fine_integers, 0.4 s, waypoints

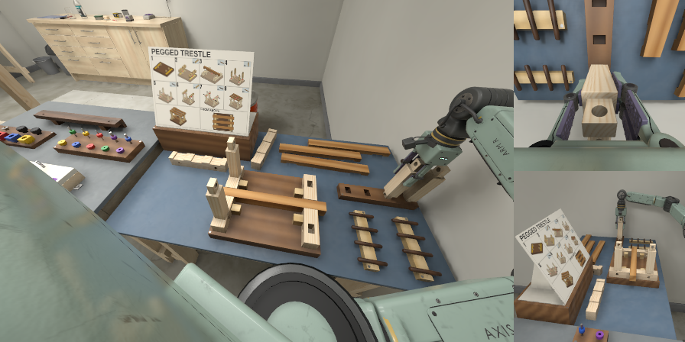R 784 -191 143, 0 0 -100, 94 35 0, 39. Base. Head 31 49. Camera 223 41 575, 56 34 -75, 52 -85 0
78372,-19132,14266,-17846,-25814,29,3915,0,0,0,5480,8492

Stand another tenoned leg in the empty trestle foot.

76599,-15728,20110,-17856,-25823,4,2832,-12,9,0,5471,8492
